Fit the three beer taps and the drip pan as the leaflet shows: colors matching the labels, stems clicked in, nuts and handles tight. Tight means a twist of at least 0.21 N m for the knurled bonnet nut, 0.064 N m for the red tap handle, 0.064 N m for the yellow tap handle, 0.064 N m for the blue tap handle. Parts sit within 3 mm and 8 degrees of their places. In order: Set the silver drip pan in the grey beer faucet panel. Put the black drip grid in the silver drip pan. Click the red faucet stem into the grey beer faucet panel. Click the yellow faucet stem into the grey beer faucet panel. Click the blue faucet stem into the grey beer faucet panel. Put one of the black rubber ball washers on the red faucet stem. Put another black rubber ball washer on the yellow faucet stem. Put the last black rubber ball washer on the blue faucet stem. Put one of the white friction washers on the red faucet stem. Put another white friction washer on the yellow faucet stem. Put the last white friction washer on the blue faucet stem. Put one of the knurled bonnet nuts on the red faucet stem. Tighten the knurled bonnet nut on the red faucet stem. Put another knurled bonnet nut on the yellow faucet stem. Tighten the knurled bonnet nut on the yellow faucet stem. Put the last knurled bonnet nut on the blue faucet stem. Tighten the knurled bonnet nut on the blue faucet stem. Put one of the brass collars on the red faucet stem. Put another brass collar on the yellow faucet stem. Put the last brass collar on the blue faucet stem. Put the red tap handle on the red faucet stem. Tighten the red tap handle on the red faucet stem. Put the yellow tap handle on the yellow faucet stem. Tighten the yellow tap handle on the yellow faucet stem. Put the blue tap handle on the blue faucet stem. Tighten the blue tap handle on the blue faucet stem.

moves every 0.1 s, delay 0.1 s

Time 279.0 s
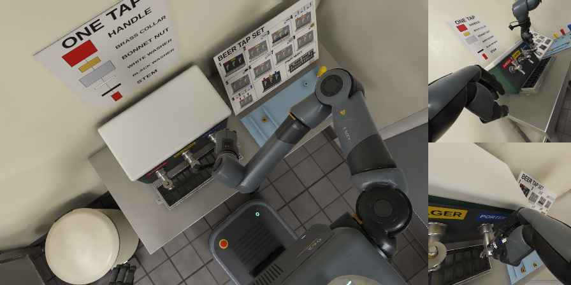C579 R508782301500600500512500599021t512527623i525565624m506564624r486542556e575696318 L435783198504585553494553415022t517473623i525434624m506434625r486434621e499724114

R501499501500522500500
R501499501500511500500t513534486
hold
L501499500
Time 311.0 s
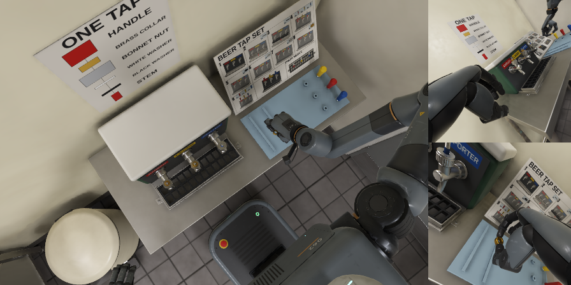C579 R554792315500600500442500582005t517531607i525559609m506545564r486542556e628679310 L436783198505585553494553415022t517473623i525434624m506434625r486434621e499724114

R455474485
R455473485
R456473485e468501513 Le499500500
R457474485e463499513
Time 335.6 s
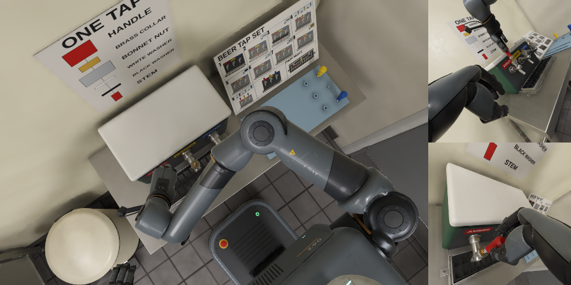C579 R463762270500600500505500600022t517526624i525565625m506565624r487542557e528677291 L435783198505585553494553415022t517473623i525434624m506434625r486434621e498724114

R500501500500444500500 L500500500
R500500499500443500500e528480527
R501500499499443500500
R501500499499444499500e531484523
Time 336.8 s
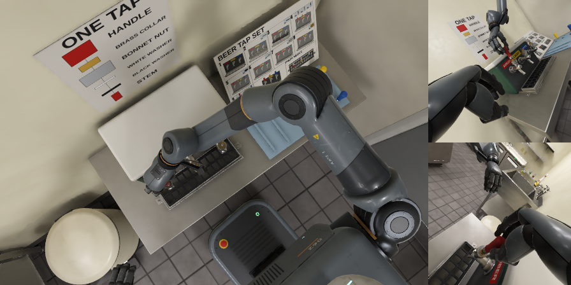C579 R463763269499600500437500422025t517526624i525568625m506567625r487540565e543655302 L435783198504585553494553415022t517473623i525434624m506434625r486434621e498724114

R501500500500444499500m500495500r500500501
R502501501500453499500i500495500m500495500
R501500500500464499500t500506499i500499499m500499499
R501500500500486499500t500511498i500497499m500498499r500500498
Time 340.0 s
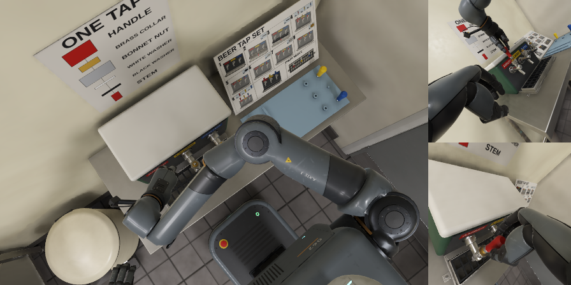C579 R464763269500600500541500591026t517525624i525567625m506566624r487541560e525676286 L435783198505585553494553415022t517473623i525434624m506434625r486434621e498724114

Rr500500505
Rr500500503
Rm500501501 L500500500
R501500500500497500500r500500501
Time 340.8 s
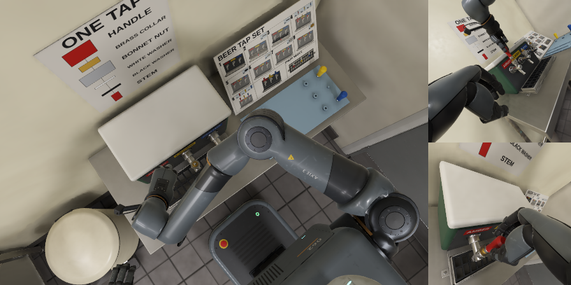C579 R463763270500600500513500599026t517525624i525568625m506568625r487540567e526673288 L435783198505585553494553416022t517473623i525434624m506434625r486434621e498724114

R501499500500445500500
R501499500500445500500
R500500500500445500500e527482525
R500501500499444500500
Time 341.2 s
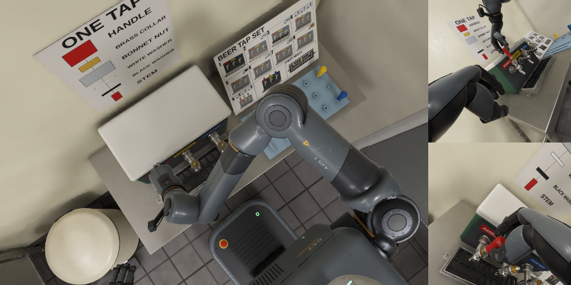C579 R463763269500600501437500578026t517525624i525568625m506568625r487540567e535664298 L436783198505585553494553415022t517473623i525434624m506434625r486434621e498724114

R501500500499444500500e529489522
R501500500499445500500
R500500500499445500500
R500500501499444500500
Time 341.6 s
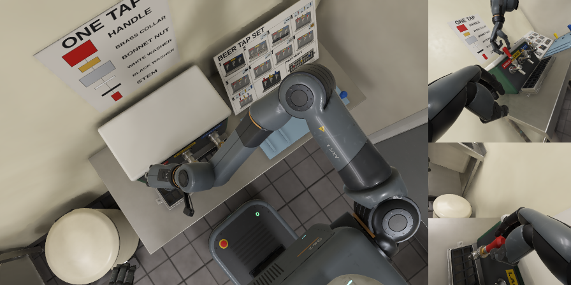C579 R463763269501600501400501505026t517525624i525568625m506568625r487540567e546659306 L436783198505585553494553415022t517473623i525434624m506434625r486434621e498724114

R500500501499444500500
R499500500499445500500e485498488
R499499500499445500500
R500500501500445499500t500501500i500496500m500495500
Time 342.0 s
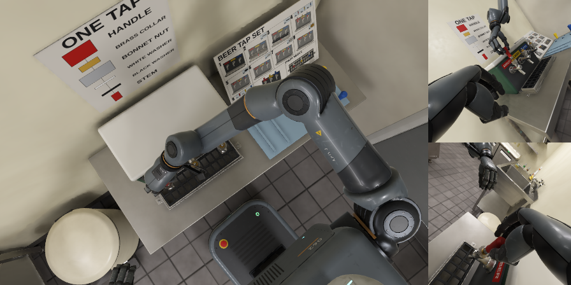C579 R464763269500600501430500429026t517525624i525568625m506568625r487540567e544656304 L436783198504585553494553415022t517473623i525434624m506434625r486434621e498724114

R499500501500444499500i500495500m500494500
R499500501500448499500i500495500m500494500
R499500500500459499500t500504499i500499500m500498499
R499499499500475499500t500509498i500497499m500497498r500500498
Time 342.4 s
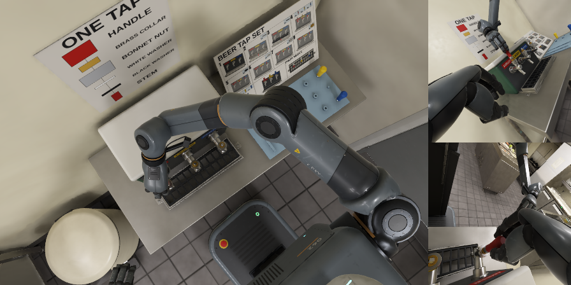C579 R464763269500600500501500400020t517526624i525563625m506562625r487540567e533664296 L435783198504585553494553415022t517473623i525434624m506434625r486434621e498724114

R500499499500500499500t501514497i500495498m500496498r500500497
R500499500500523500500t501514497i500494498m500495498
R500499500500541501500r500500497
R500499499499551501500r500500497
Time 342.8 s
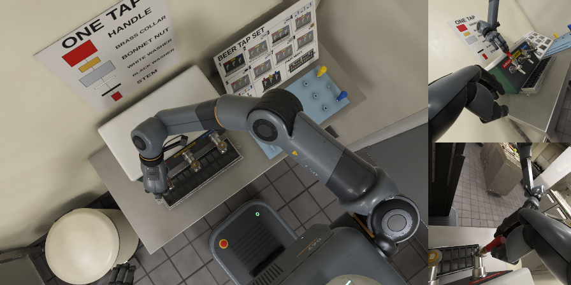C579 R463763269500600501491501400016t517529623i525563624m506561624r487540564e532666295 L435783198505585553494553415022t517473623i525434624m506434625r486434621e498724114

R500499499499555501500i499494498r500500497
R499499499500556500500r500500497
R499499499500556500500
R499499499500556501500r500501497
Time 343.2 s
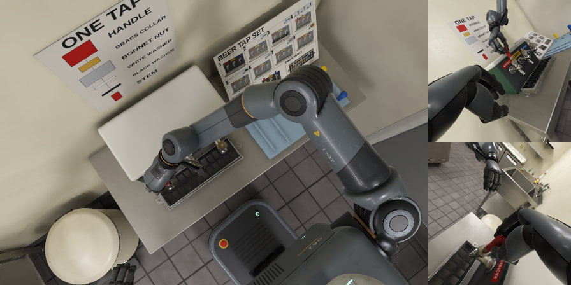C579 R464763269501600500421501439016t517529624i525563624m506561624r487540560e544657304 L436783199505585553494553415022t517473623i525434624m506434625r486434621e498724114

R499499499500555501500
R499499499500555501500
R499499499500556501500r500501499e485504490
R499498499501556500500
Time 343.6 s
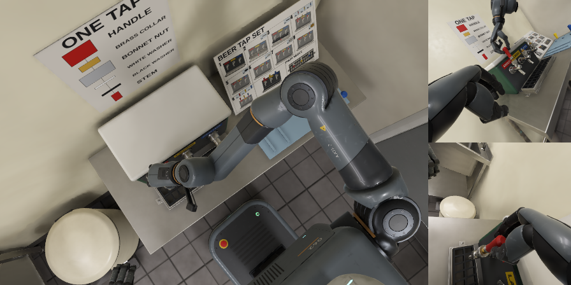C579 R464763270501600499402501518016t516529624i525563624m506561624r487541558e547658306 L436783199505585553494553415022t517473623i525434624m506434625r486434621e498724114

R498499499501556500500
R499499499501556500500e471514476
R499498500501556500500
R499499500501555500500e474518473
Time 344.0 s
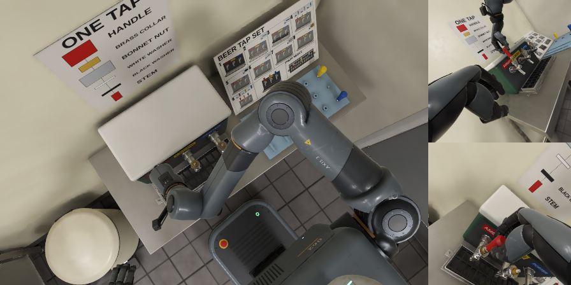C579 R464763270500600499448501585016t516529624i525563624m506562624r487542557e536662298 L435783198504585553494553415022t517473623i525434624m506434625r486434621e498724114

R499499500501556500500
R500499500501553500500t502508498i500496499m500497499
R500499500501542500500t500502500i500499500m500499500
R500499500500525499500t500499500i500501500m500501500e492509487 L501500501
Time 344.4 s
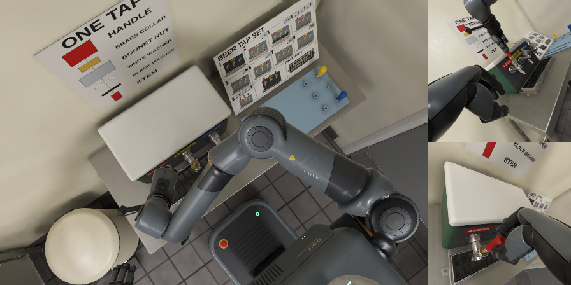C579 R464763269500600500524500597017t517529624i525563624m506562624r487542557e526672288 L435783198505585553494553415022t517473623i525434624m506434625r486434621e498724114

R500499500500501500500t500499500i500501500m500502500
R500499500500478500500t500498500i500502500m500502500
R500499500500459500500t500498500i500503500m500502500
R500500500500449500500t500497500m500502500e517475521 L500499500
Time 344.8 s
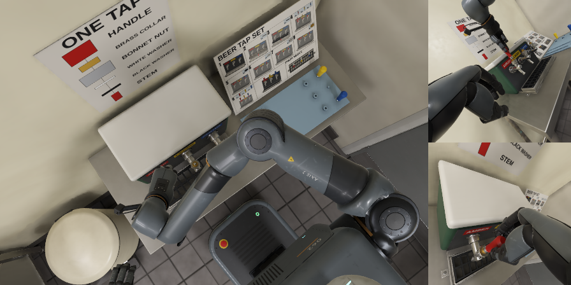C579 R463763270500600500514500599021t516527624i525565625m506564625r487542557e526672287 L436783198505585553494553415022t517473623i525434624m506434625r486434621e498724114

R500500500500445500500t500498500i500501500
R500500499500444500500t500499500m500503500r500499504 L500500500
R500500499500444500500i500501500r500498506e527482525
R501500500499444500500t501501500r500498507
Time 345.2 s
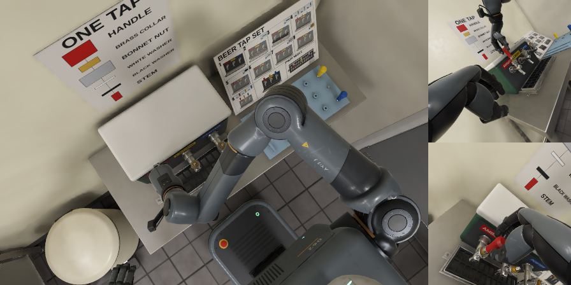C579 R463763269501600501437500578025t516525624i525567624m506567624r487541559e534663297 L435783198505585553494553415022t517473623i525434624m506434625r486434621e498724114

R501500500499444500500r500499505e529490523
R501501500499444500500r500500503
R501500500499444500500r500500502
R500500501499444500500
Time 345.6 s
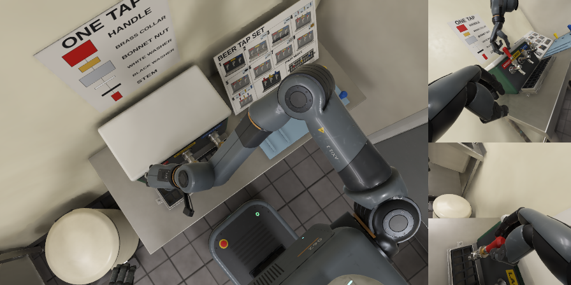C579 R463763269501600501400501505026t517526624i525568625m506568625r487540565e545658305 L436783198505585553494553415022t517473623i525434624m506434625r486434621e498724114

R500500501499444500500
R500500500499444500500e486502490
R500500501500445500500
R500501501500445499500t499501500i500497500m500496500
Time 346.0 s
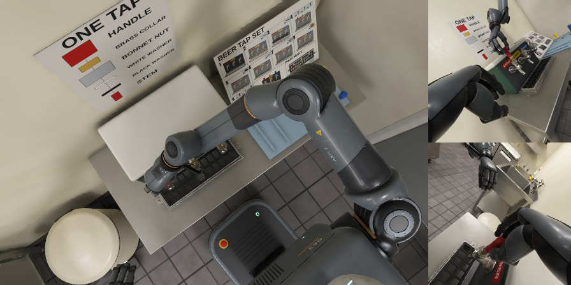C579 R464763269500600501430500429026t517525624i525568625m506568625r487540566e545657304 L436783198504585553494553415022t517473623i525434624m506434625r486434621e498724114

R499500500499444499500i500495500m500495500e472525480
R500500500500447499500t500501500m500495500
R500500500500458499500t500502500m500499500
R500500500500475499500t500507499m500499500
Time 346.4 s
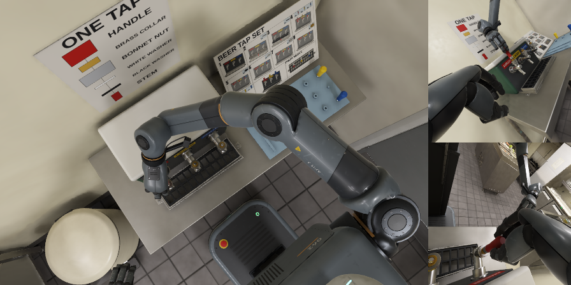C579 R464763269499600500501500400021t517526624i525564625m506563625r487540566e534665297 L435783199504585553494553415022t517473623i525434624m506434625r486434621e498724114

R500500500500500499500t501512497i500497499m500496498r500500498
R500500499500523500500t501514496i500495498m500495497r500500497
R500500499500540500500t501511497m500496498
R500499499499551500500t501512497i500495499r500500497
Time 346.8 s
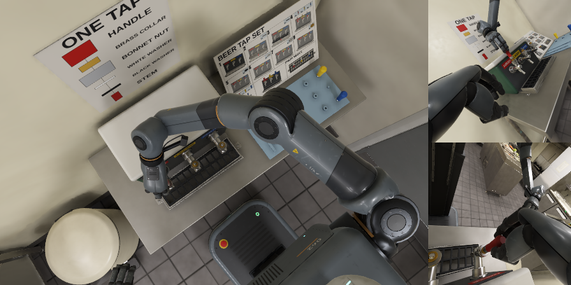C579 R463763269500600500491500400016t517529623i525563624m506561623r487540564e533667296 L435783198505585553494553415022t517473623i525434624m506434625r486434621e498724114

R500499499499555501500i500494499r500500497
R499499498500556501500t502512497m500496499
R499499498500556500500r500500497
R499499499500556501500
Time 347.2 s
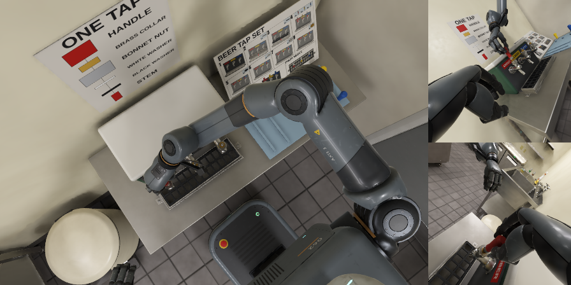C579 R464763269501600500421501439016t516529623i525563624m506561624r487540561e544659305 L436783199505585553494553415022t517473623i525434624m506434625r486434621e498724114

R499499499500556501500
R499498499500556501500r500501498
R499499499500556500500
R499499499501556500500e476505482
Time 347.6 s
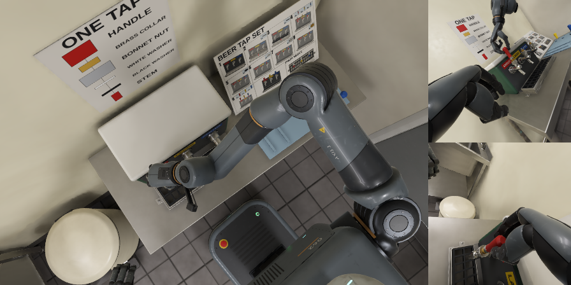C579 R464763270500600499402500518016t516529623i525563625m506561624r487541558e546657305 L436783199505585553494553415022t517473623i525434624m506434625r486434621e498724114

R499499499501556500500r500501499e471506476
R499499499501556500500
R499499500501556500500e472516473
R499499500501556500500
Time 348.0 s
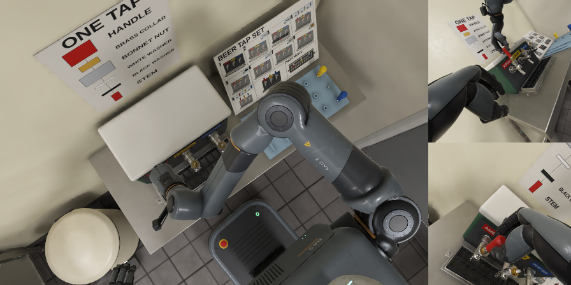C579 R464763270500600499447501585016t516529623i525563625m506561624r487542557e535660297 L435783198504585553494553415022t517473623i525434624m506434625r486434621e498724114

R499499500501556500500e478523475
R500499500500553500500t502508498i500496499m500498499r500501500
R500499500500542499500t500502500i500499500m500499500r500501500 L500500501
R500499500500529499500t500499500i500501500m500501500r500499500
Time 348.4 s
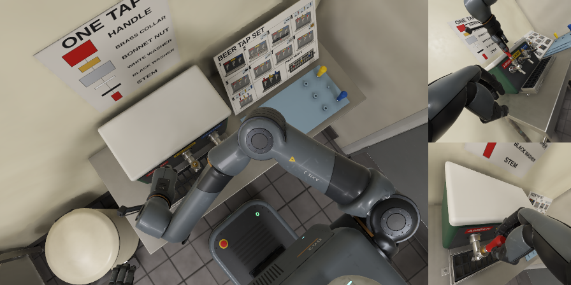C579 R464763270500600499523501597017t516529623i525563625m506562624r487542557e526670287 L435783198504585553494553415022t517473623i525434624m506434625r486434621e498724114

R501499500501515500500t500499500i500501500m500501500r500499500
Rt500498500i500502500m500502500e498499496
Rt500498500i500503500m500503500
R499500499t500497500 L500500499
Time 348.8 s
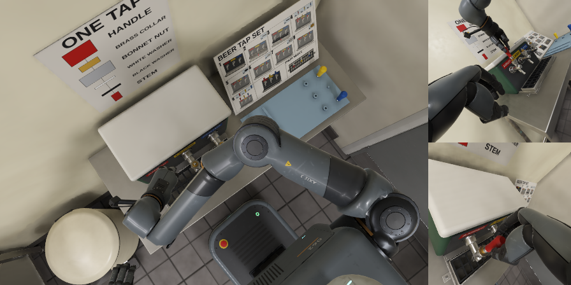C579 R464763270500600500542500591021t516527624i525565625m506564624r487542557e524673284 L435783199504585553494553415022t517473623i525434624m506434625r486434621e498724114

R499500499
Rt501500500i500501500m500502500r500499504 L500500500
Rm500502500r500499505
Rr500498506
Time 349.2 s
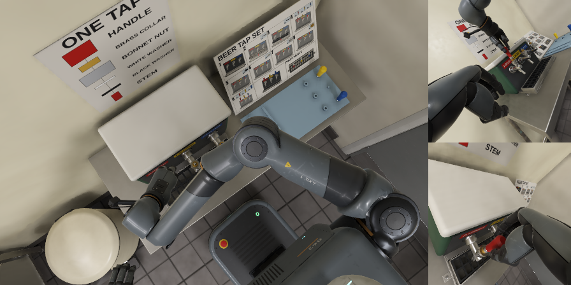C579 R464763269500600500542500591026t516525624i525567625m506566624r487541559e523673284 L435783198505585553494553415022t517473623i525434624m506434625r486434621e498724114

R501500501r500500506
hold
R500500501
Rr500500501
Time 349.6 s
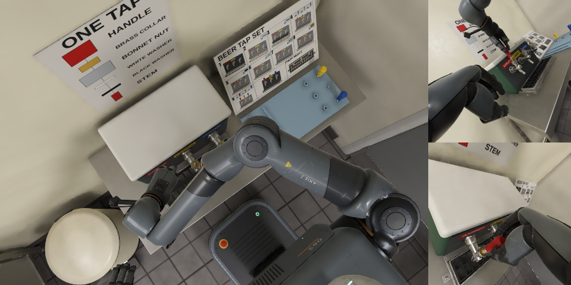C579 R464763270500600500541500591026t517525624i525568625m506568624r487540566e524673284 L435783198505585553494553415022t517473623i525434624m506434625r486434621e498724114

hold
hold
R500500500500492500500
R500500500500480500500
R500499501500466500500
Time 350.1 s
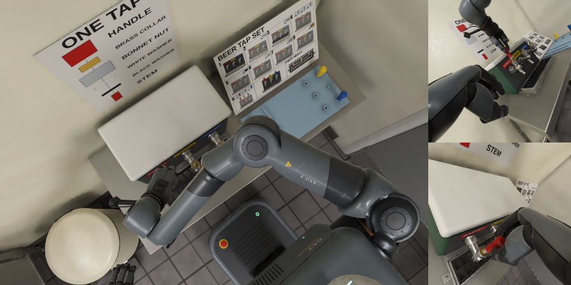C579 R463763270500600500537500593026t517525624i525568625m506568624r487540566e524673284 L435783198505585553494553415022t517473623i525434624m506434625r486434621e498724114

R500499501500453500500e515475519
R501499500500446500500
R501499499500444500500e523476524
R501500500500445500500
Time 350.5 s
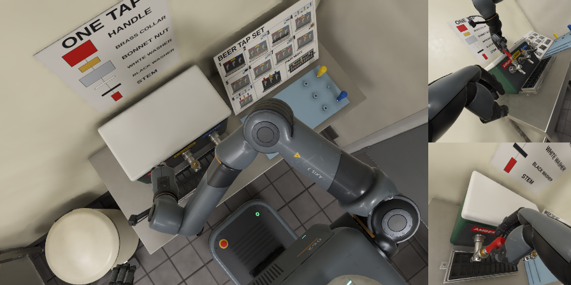C579 R463763270500600501474500596026t517525624i525568625m506568624r487540566e530664292 L435783198505585553494553416022t517473623i525434624m506434625r486434621e498724114

R501500500499445500500e528484525
R500500500499444500500
R500500500500444500500e527494522
R501501501500445500500
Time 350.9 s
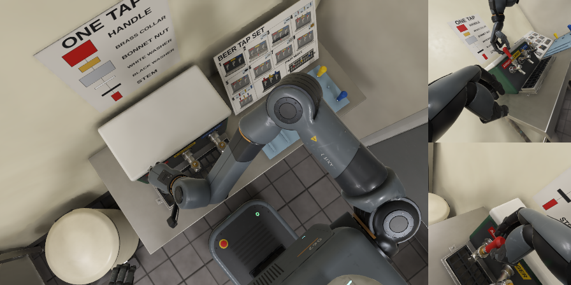C579 R463763269500600500411500545026t517525624i525568625m506568624r487540566e541657302 L435783198505585553494553416022t517473623i525434624m506434625r486434621e498724114

R500500501499445500500
R500500501499444499500
R500500502499444499500
R499500501499444500500e486510492
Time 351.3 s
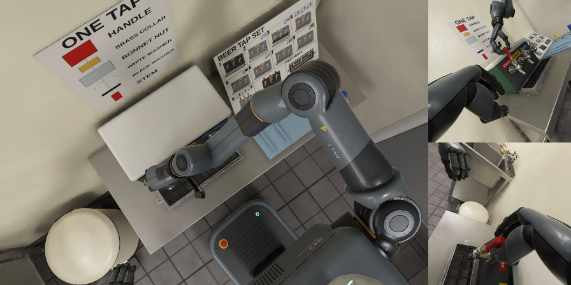C579 R464763269500600501407501464026t517525624i525568625m506568624r487540566e547656306 L436783198504585553494553415022t517473623i525434624m506434625r486434621e498724114

R499500500499445500500t500502500i500498500m500499500
R500500501500445499500t500506500i499494500m500495500
R499499501500445499500e471529479
R499500500500453499500t500505500m500495500
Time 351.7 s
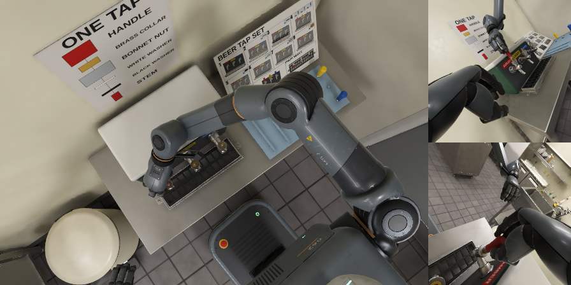C579 R464763270500600501465500406022t517527624i525566625m506566624r487540566e538662301 L435783198504585553494553415022t517473623i525434624m506434625r486434621e498724114

R499500500500465499500t500504499i500498499m500500499e484527485
R499500500500487499500t501509497i500496498m500498498r500500498
R499500500500512499500t501513496i499493498m500496498r500500497
R500500499500533500500
